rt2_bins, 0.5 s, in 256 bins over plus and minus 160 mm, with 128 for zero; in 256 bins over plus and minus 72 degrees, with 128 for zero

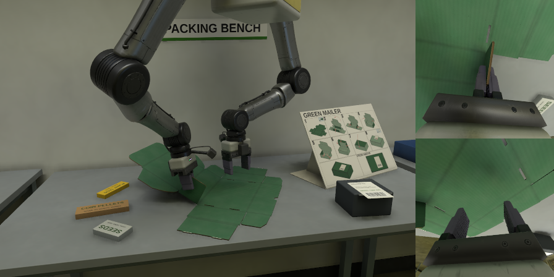R 91 -48 891, -5 1 -100, -46 -89 2, 70. L 201 110 867, -19 -2 -98, -11 99 0, 2. Base. Camera -283 891 1245, 45 -86 -24, -89 -46 -3

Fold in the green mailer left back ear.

0 90 146 89 127 124 84 65 167 187 128 128 127 165 255 128 128 128
